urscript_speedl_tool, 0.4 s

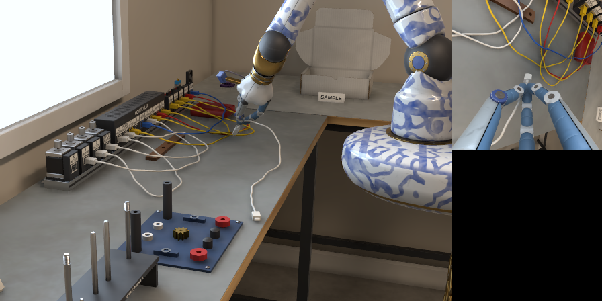R 52 447 1671, -27 83 49, 57 -28 78, 0, tips 0 -6 148, 5 3 149, -6 4 149. Base. Camera 527, 1 31 95, 100 -2 0

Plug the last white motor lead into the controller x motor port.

speedl(in_tool([-0.044, 0.039, 0.011, -0.01, -0.22, 0.18]), a=5)
rq_move(245)
set_thumb([0.000, 0.000, 0.000])
set_index([0.000, 0.000, 0.000])
set_middle([0.000, 0.000, 0.000])
set_base([0.000, 0.000, 0.000])
